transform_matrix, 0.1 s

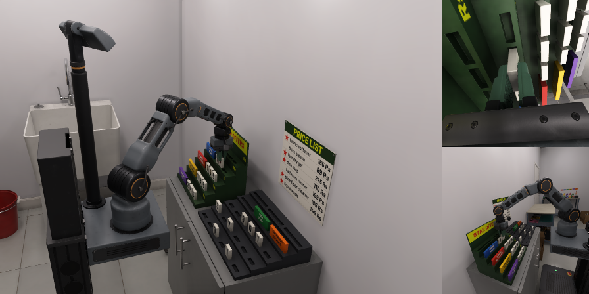R 524 269 194, 0 1 -100, -100 2 0, 11. Base. Camera -90 -1188 978, 35 84 -42, 93 -37 4
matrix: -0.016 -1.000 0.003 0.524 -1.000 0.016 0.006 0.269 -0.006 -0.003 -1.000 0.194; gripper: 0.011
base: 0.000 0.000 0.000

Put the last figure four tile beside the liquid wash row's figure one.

matrix: -0.016 -1.000 0.003 0.525 -1.000 0.016 0.006 0.269 -0.006 -0.003 -1.000 0.188; gripper: 0.000
base: 0.000 0.000 0.001
